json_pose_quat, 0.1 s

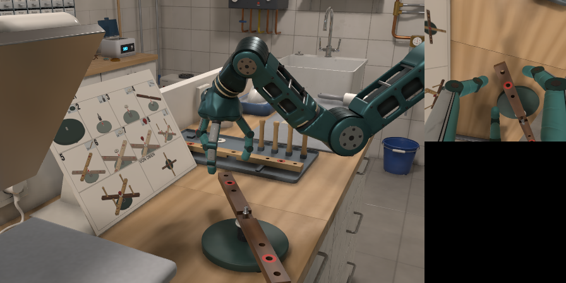R 405 413 121, 2 2 -100, -99 -13 -2, 84, tips 0 -24 153, 55 32 152, -55 32 152. Base. Camera -286 1013 481, 72 -61 -33, -64 -77 1
{"arm": {"position": [0.405, 0.413, 0.121], "rotation": [0.015, -0.751, 0.660, 0.002], "gripper": 0.084, "thumb": [0.000, -0.024, 0.153], "index": [0.055, 0.032, 0.152], "middle": [-0.055, 0.032, 0.152]}, "base": [0.000, 0.000, 0.000]}

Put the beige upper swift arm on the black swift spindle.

{"arm": {"position": [0.450, 0.378, 0.115], "rotation": [0.013, -0.665, 0.747, -0.003], "index": [0.055, 0.032, 0.153]}}
